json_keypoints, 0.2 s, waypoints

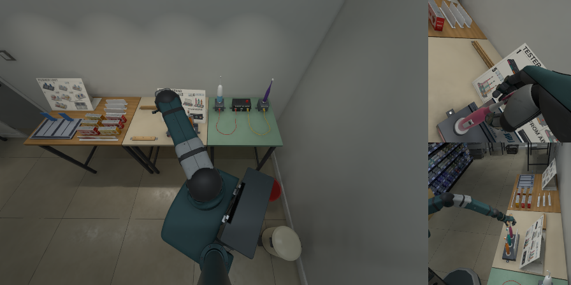R 652 -427 234, 4 4 -100, 75 -67 0, 30, tips 15 24 124, 24 70 126, 6 70 125. Base. Head -64 57. Camera -29 110 1055, 24 -48 -84, -90 -44 0
{"arm": {"points": [646.6, -431.9, 353.3, 632.8, -409.8, 233.5, 670.4, -443.4, 233.6], "thumb": [14.9, 24.3, 123.8], "index": [23.9, 69.6, 125.7], "middle": [6.2, 69.8, 125.2]}, "base": [0.0, 0.0, 0.000], "head": [-1.114, 1.002]}

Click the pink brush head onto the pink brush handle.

{"arm": {"points": [646.4, -433.0, 353.6, 633.2, -409.9, 233.9, 670.2, -443.7, 233.8], "thumb": [14.8, 24.4, 123.8], "middle": [6.2, 69.7, 125.2]}, "base": [-0.4, 0.0, 0.000]}
